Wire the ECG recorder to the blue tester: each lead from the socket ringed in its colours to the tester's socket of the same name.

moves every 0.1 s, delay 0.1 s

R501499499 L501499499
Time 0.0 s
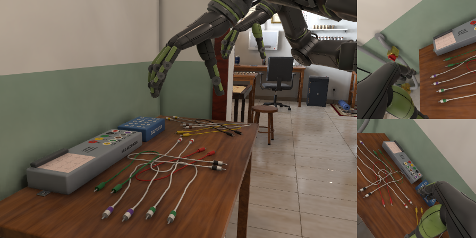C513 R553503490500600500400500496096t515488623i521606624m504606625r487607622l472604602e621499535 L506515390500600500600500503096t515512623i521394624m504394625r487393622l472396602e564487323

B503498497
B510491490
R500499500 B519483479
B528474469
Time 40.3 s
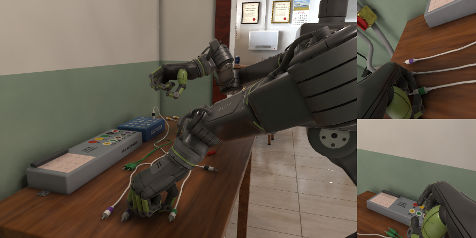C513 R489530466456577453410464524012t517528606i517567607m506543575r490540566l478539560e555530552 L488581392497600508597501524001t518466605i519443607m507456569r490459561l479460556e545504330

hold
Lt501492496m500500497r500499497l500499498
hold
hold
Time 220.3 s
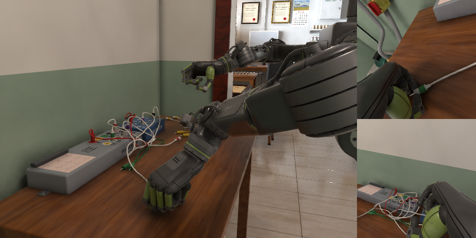C513 R513530498455576453410462523013t517527606i517567608m507543574r490540566l478539559e603501577 L495581397496600508589500546000t518465605i519443606m507457571r490460563l479461557e544509336

L502501500i501508497m500500497r500500497l500500498
Lm500500497r500500497l500500498
hold
L501501500m500500497r500499497l500499498
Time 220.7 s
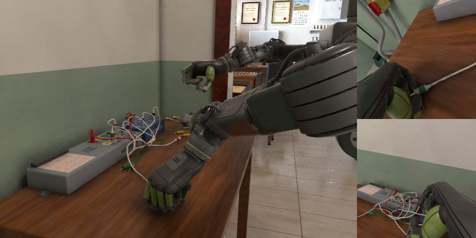C513 R513530498455576453411462523013t517527606i517567608m507543574r490540566l478539559e603501577 L496581397496600508589500546000t518465605i519444607m507456567r490460560l479461554e544509336

hold
Rt499494501i499505500
L501498500m500499498r500499499l500499499
Rt500495500 L501494500
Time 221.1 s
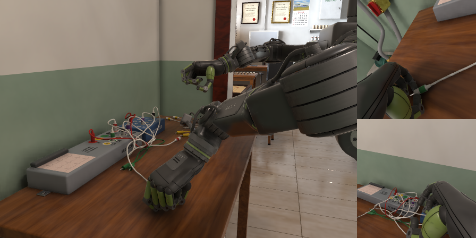C513 R513530498455576453411462523017t517524607i517570608m507543574r490540566l478539559e603501577 L496581397496600508589500546000t518465606i519444607m507456564r490460557l479460552e544509336

L501487502501501500500
L501480505502502500500r499499499l500499499
R501498500 L501474514504506498500
L503472524507511497500
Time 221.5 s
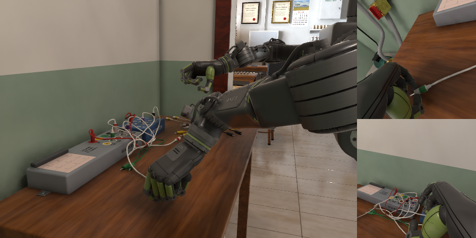C513 R513530498455576453410462523021t517521606i517572608m507543574r490540566l478539559e603501577 L496575398497599510590498543001t518465606i519444607m507455563r490458556l478458551e545507335

L503470537512516496500
L504470547515521494500
L504473554516524493500
L504477556517525492500e484494513
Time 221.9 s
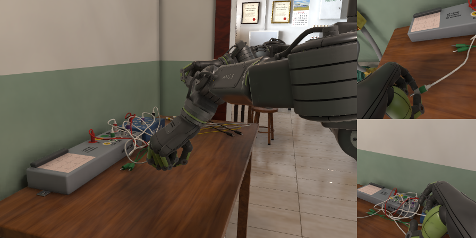C513 R513530498455576453411462523021t517521606i517572608m507543574r490540566l478539559e603501577 L498563416509596526598486517001t518465606i519444607m507455563r490458556l478458551e545505335

L504483558517525490500
L503489558516525488500
L503494558514525487500
R501500500 L503495558513524487500
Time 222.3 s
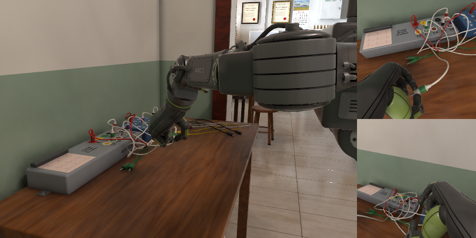C513 R513530498455576453411462523021t517521606i517572608m507543574r490540566l478539559e603501577 L500557441537585539593471476001t518465606i519444607m507455563r490458556l478458551e536504343

R500502497 L503494556511523486500
R499504492 L504493554509522486500
R496508485 L504490552508521486500
R493512480 L504488549506520486500e478510560
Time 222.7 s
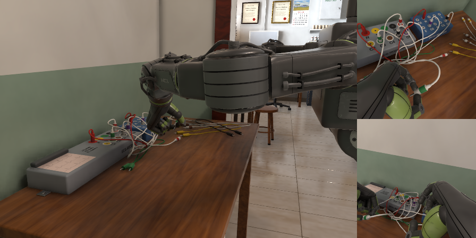C513 R512531496455576453410462523021t517521606i517572608m507543574r490540566l478539559e601502576 L502553465565568533571460442001t518465606i519444607m507455563r490458556l478458551e523508362

R492514478 L503489544505518487500e483508561
R493513478 L503490538505516490500e489509557
R495510483 L504493527504511493500e494507543
R497506489500500501500 L503494517502507496500e498502528
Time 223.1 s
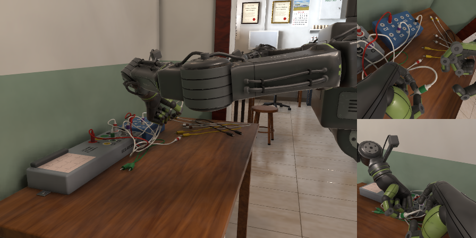C513 R508538487456576453410462523021t517521606i517572608m507543574r490540566l479539559e591506571 L504549482583553518545455423001t518465606i519444607m507455563r490458556l478458551e515513387

R500502494 L502496507501503498500t501491496i502509496r500499500
hold
hold
hold
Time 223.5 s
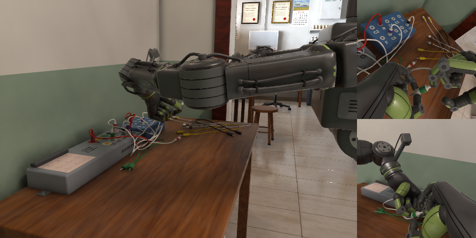C513 R508539485455576453411461523021t517521606i517572608m507543574r490540566l478539559e588508570 L505547485585550515541454421001t518465606i520444608m507455563r490458556l478458551e515513394

R500499500
hold
L501500499
hold
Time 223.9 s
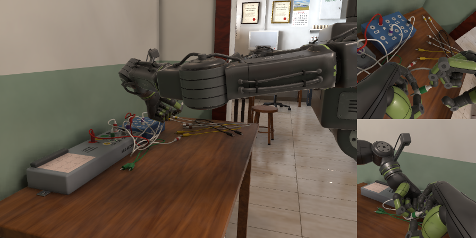C513 R508539485455576453411461523021t517521606i517572608m507543574r490540566l478539559e588508570 L504548485585551515541454421001t517465606i520444608m507455563r490457556l478458551e515513394

hold
L501499499
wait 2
R498501500502501499500t500505500i501495500
R495504501504501498500
R492508502506501497500i500495500
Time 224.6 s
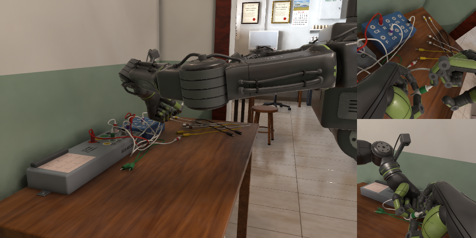C513 R507539485455577454411462523020t517522606i517571608m507543574r490540566l478539559e588508569 L505548485585551515541454421001t517465606i520444608m507455563r490457556l478458551e515513394

R491510502507501496500t500502500i500497500
R493508500505501497500e491495495
R495507497t500502500e492497495
R497506496t500500499i500497499e495502497
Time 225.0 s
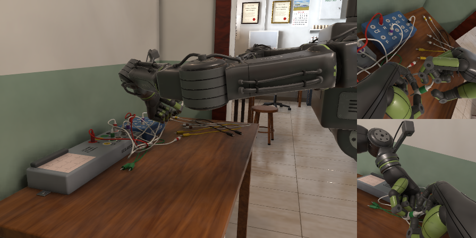C513 R504543486458582461409464521013t517527606i517566608m507543574r490540566l478539559e584506567 L504548485585551515541454421001t517465606i520444608m507455563r490457556l478458551e515513394

R498504497t500501500i500500501
R500502497t500502499i500497499m499500500r500500499
Rt501501500i500501500m499500501r500499500
Rm499501502r500499500
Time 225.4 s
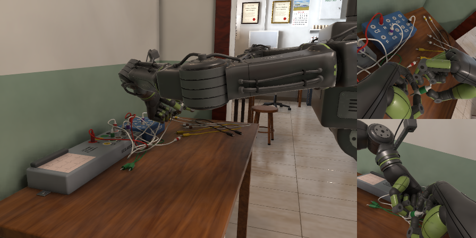C513 R502545486458582462409464521011t517528606i518564608m507543573r490540566l478539559e582507566 L504548485585551515541454421001t517465606i520444608m507455563r490457556l478458551e515513394

Rm500501503r500500501
hold
Rt500503500i500497500
Rt499504500i500495500m500500501
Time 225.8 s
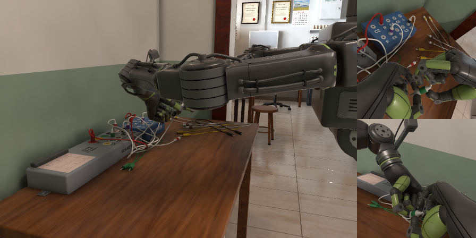C513 R503545485458582462409464521011t518528606i518565607m506544573r490540566l479539559e582507566 L504548485585550515541454421001t517465606i520444608m507455563r490457556l478458551e515513394

hold
Rt500498500i501495500
Rt500498500i501495500
Ri500495500
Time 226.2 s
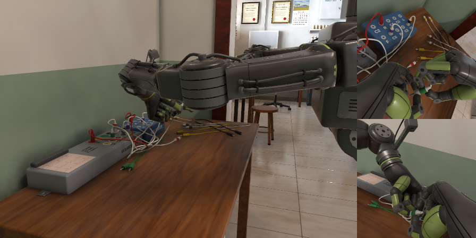C513 R503545485458582462409464521006t517531606i518561608m506543573r490540567l479539559e582507566 L504548485585550515541454421001t517465606i520444608m507455563r490457556l478458551e515513394

Ri500495500
Ri500495500
Ri501495500
Ri500497499
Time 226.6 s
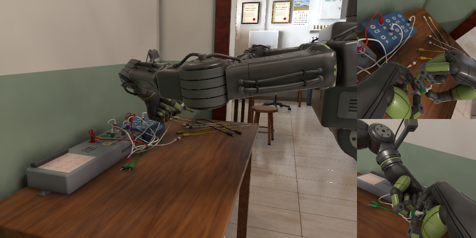C513 R503545485458582462409464521005t517529606i519555608m506543573r490540567l479539559e582507566 L504548485585550515541454421001t517465606i520444608m507455563r490457556l478458551e515513394

Rt500507498i501494496m500500501r500500498
Rt502515494i503488491m500500498r500500497l501501498 Lt502490495i501510494
Rt502521489i504482486m500500497r500500497
Rt502520489i504480486m500500497r500500497l501500497
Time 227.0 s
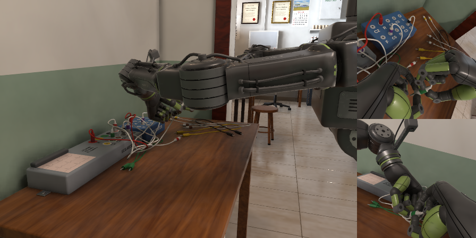C513 R503545485458582462409464521002t518531606i519554608m506543572r490540565l479539559e582507566 L505548485585550515541454421001t517465606i520444608m507455563r490457556l478458551e515513394

Rt502520488i505479485m500500497r500500497l500500498
Rt502520488m500500497r500500497l500500498
Ri505478483m500500497r500500497l500500498
hold
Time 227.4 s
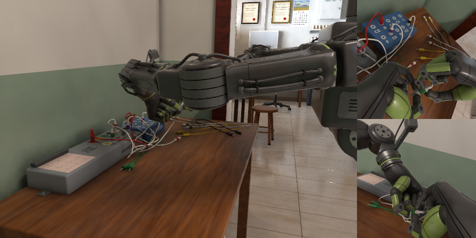C513 R503545485458582461409464521001t518533607i519555610m506544568r490540561l479540556e582507566 L504548485585550515541454421000t516465606i520444608m507455563r490457556l478458551e515513394

Rt502520487m500500497r500501497l501501498
hold
R500501499m500500497r500501498l500501498
hold
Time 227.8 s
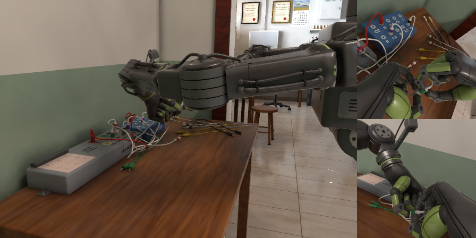C513 R503545485458582462409464521001t518533607i518555610m506544565r490541558l479541553e582507566 L504548485585550515541454421000t517465606i520444608m507455563r490457556l478458551e515513394

hold
Rm500501499r499501499l500501499
L501499499
hold
Rr500501499
L501498500
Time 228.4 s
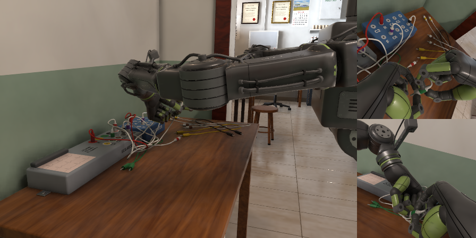C513 R503545485458582461409464521002t518533607i518555610m506545563r490542557l478542551e582507566 L504548484585550515541454421000t517465606i520444608m507455563r490457556l478458551e515514394

Lt502491496i501510495
Lt501495498i500504497m500500503r500501502l501501502
Lt501503500i499496499m500501506r500502506l501503504
Lt500506501i498491499m500503508r500503507l500501505
Lt501507501i499490500m499501508r500501507l500501504
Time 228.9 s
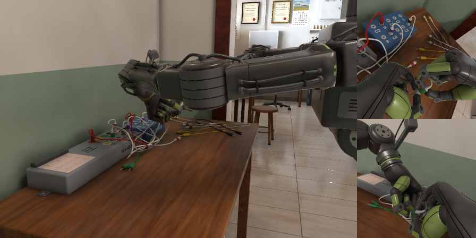C513 R502545485458582462409464521002t518534607i518555610m506545562r490542556l478542551e582507566 L504548485585550515541454421002t517466606i519442608m507456566r490459558l478459553e515514394

Rt502516490i505481486r500501499l500500499 Lt500506501i498493500m499499506
Rt501511494i503484490m500500499 L501500499t500503500r500500502l500500502
R501498500t501510494i503486491 Lt500501500r500500501
Lr500500501l500500502
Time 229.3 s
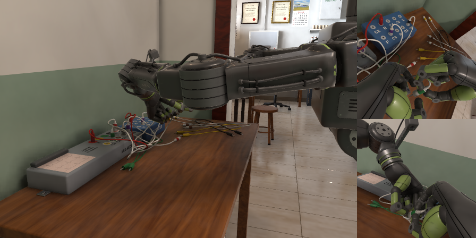C513 R502546485458582461409464521002t518534607i518555610m506545562r490543556l478542551e582507566 L504548485585551515541454421013t517473607i517433607m506456574r490460565l478460557e515513394

hold
Li500501500l501500501
L499498499l501501501
Rt501511494i503485490m500500501 L496496498
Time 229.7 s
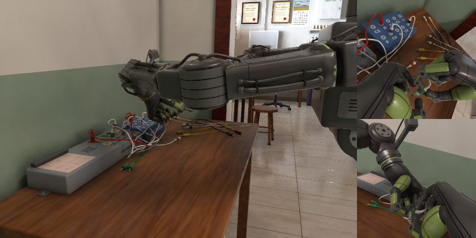C513 R502545485458582461409464521002t518534607i519555610m506545562r490543555l478542550e582507566 L504548485585551515541454421014t517473607i517433607m506456574r490460566l478460559e515513394

L490493495500500501500
R500498501501500500500t501512493 L486491490499499503500
R497497506503499499500i503484489 L488488483497498508500
R493495514506497497500 L493485476496497514500
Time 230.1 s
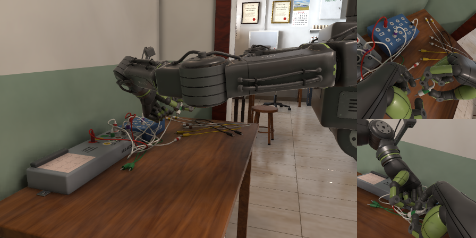C513 R502545486458583462409464521002t518533607i518555610m506545562r490543555l478542550e582507566 L500546483584552515542455422014t517473607i517433607m506456574r490460566l479461560e515512394

R487491525511495495500 L502483470494496520500
R481487535515493492500i503484489 L510483465492494525500
R476485545518491491500t501513492i503483488 L515482463491494528500
R474485551519491490500t502515491i504481487e500456493 L518482463491494529500e517468455
